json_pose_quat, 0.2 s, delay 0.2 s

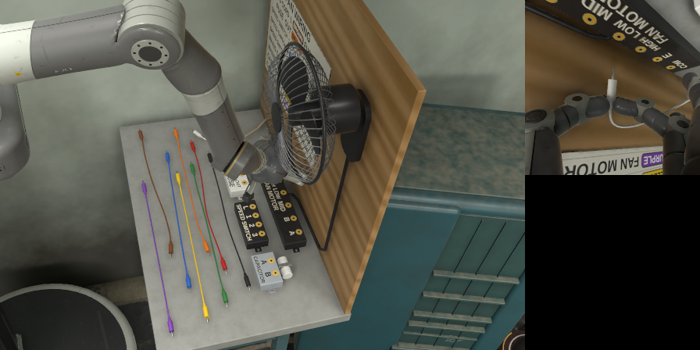R 749 -35 119, 68 32 -66, -46 89 -5, 3, tips 0 -16 158, 30 95 176, 0 11 160, -30 95 176. Base. Camera 222 -960 1211, 30 61 -73, 93 -37 7
{"arm": {"position": [0.749, -0.035, 0.119], "rotation": [0.405, -0.225, 0.883, 0.075], "gripper": 0.003, "thumb": [0.000, -0.016, 0.158], "index": [0.030, 0.095, 0.176], "middle": [0.000, 0.011, 0.160], "ring": [-0.030, 0.095, 0.176]}, "base": [0.000, 0.000, 0.000]}

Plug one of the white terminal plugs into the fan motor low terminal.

{"arm": {"position": [0.754, -0.032, 0.081], "rotation": [0.421, -0.213, 0.877, 0.087], "gripper": 0.000, "thumb": [0.000, -0.001, 0.149], "middle": [0.000, -0.012, 0.144]}}
